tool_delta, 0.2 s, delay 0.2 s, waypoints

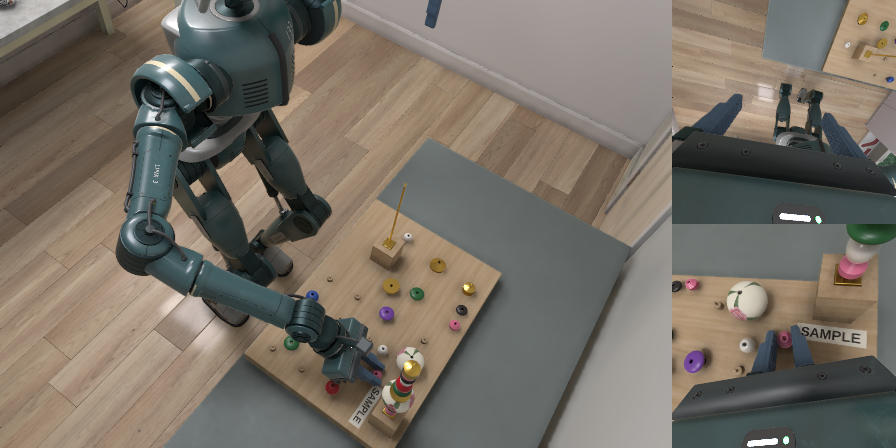R 155 1068 389, 68 71 -18, -26 0 -97, 21. L 265 662 985, 0 100 0, -57 0 -82, 110. Base. Camera 1118, 6 82 57, 100 -7 0

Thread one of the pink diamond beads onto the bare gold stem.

R524490470502500499497 B500500500
